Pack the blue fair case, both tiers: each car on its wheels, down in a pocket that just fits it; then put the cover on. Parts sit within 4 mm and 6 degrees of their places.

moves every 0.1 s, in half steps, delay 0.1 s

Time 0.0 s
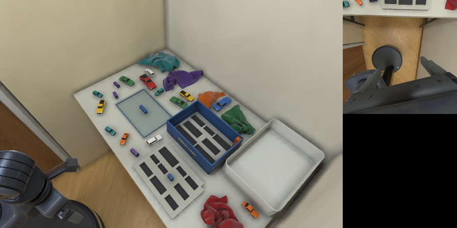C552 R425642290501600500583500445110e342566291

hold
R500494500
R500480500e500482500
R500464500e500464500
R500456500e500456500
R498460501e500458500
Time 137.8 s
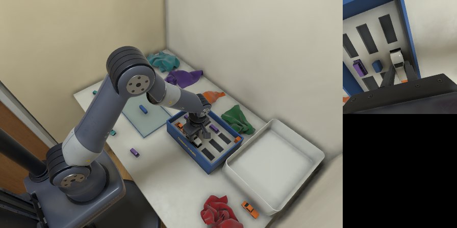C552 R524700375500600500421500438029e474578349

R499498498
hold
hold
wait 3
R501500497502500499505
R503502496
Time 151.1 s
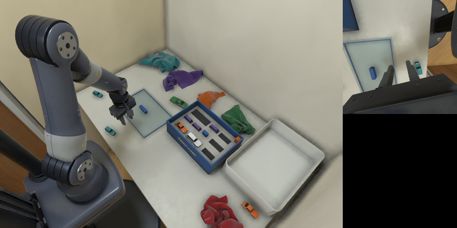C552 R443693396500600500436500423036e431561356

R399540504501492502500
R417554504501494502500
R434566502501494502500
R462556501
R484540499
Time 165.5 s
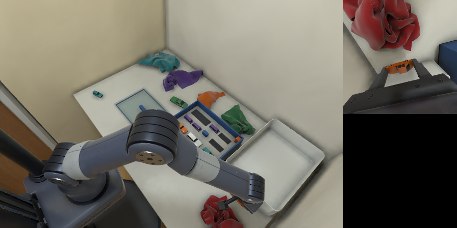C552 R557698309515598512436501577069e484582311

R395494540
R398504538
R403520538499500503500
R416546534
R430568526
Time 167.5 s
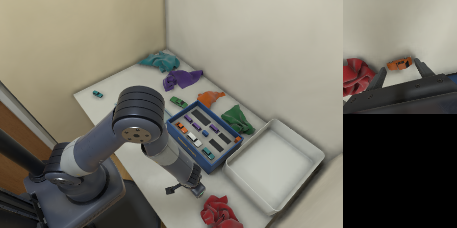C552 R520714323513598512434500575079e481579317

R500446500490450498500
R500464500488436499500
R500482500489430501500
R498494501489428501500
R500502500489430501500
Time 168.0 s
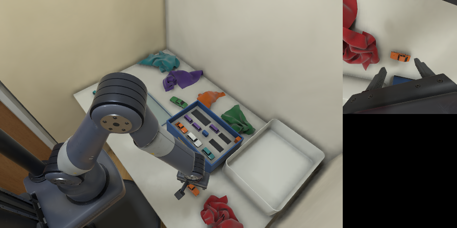C552 R520703323509599508404506529079e473571319

R499506498490428503460
R499510498490428503460
R500514500493430504460
R500518500493432504465
R498524501493438504500
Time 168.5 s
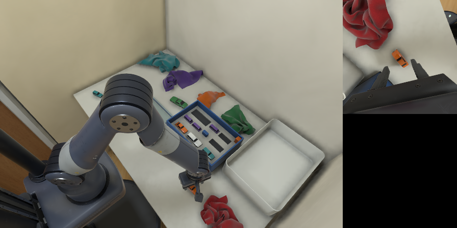C552 R520707323502600502411503455053e477575321

R498524501497456504500
R499522498499476503500
R499514498500490500500
hold
R497498499500500500500
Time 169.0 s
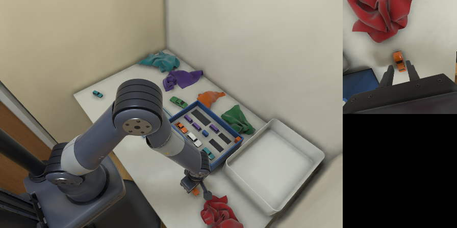C552 R520712323500600501423501436036e481578321

R499498498
hold
hold
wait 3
R498508501
R499516503
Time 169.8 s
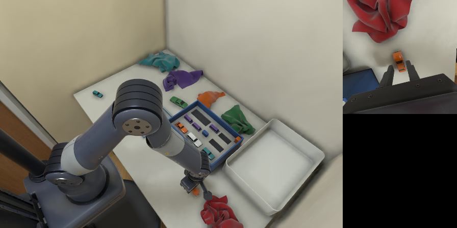C552 R520712323500600501423501436036e481578321

R499520503
R498522501499500498500
R499518498
R499512498
hold
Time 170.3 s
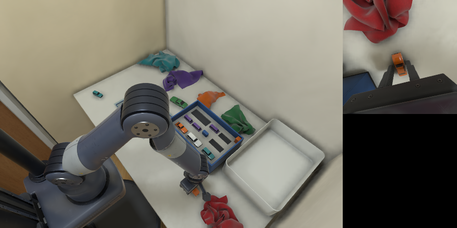C552 R520717323501600500423501436036e484581322

hold
R498498501500500500464
hold
hold
hold
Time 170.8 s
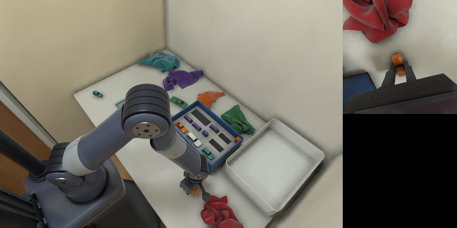C552 R520718323501600500423501436025e485582322

hold
hold
R500486500
R502468504
R506444512
R514424524
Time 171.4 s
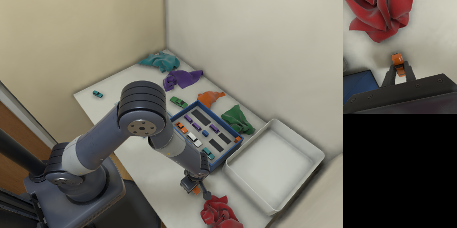C552 R521711325501600500423501436025e480578322

R526418538
R535418552500502500500
R542430564
R548446572
R553468578501502502500
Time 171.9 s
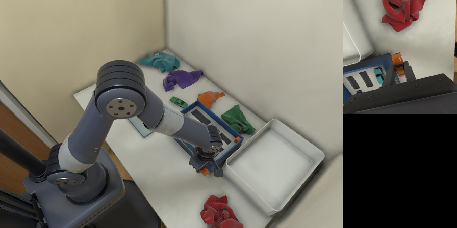C552 R530692338501600500423501437025e472571328

R556488584
R557508585
R554524580502502499500
R546536569
R537540555
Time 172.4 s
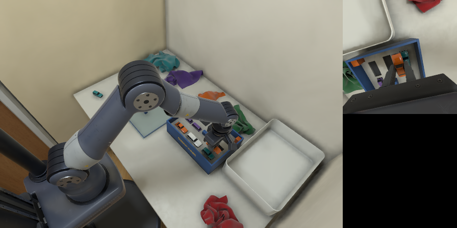C552 R545693361500600500421500438025e481580339

R522536534
R510528515
R504516503
hold
hold
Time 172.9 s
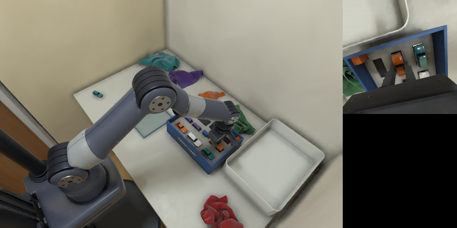C552 R550701367500600501421500438025e487589344

hold
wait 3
R499498498499500498505
R499500498
R500504500499502498500
R499508498
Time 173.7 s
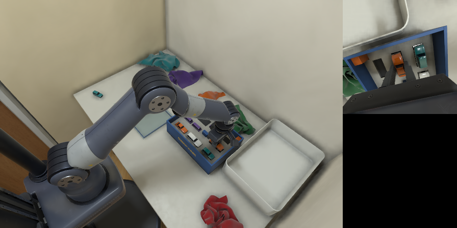C552 R550701367501600500421501439026e487590345

R499510498
R499510498
R497506499
R497502499500500500510
R499500498500500500506
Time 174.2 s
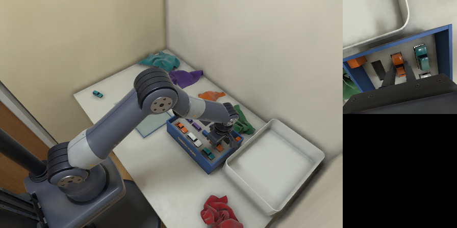C552 R550704367501600500421501439026e488591345

hold
hold
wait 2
R498482501
R495468507
R481458532500496500500
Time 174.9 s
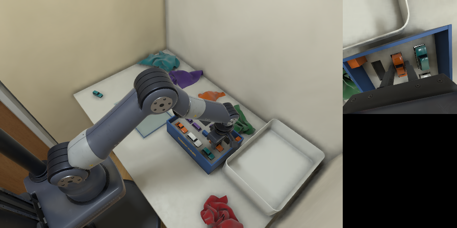C552 R550702367501600500421501439032e487590345

R467452559500494500500
R457458578500492500500
R451468590500492500500
R449480593501492502500
R448482596501492502518
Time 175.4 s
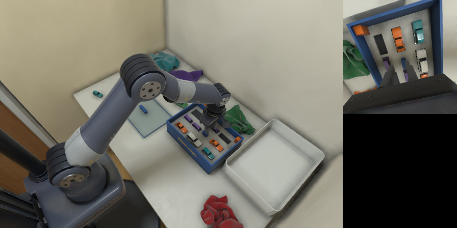C552 R541692384501600500424501435032e479584352

R450488595502492499500
R450494595502492499500
R447500594501492502500
R448504596501492502500
R451512592500492500500
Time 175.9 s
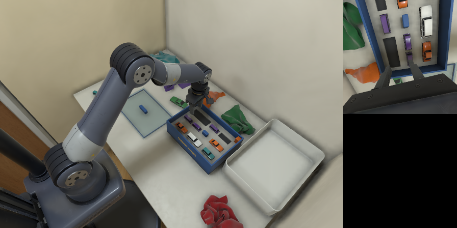C552 R527690411500600500430500429050e472585365

R450522591500490500500
R452534587503492501500
R456546581503494501500
R463558568502494499500
R471564553502494499500
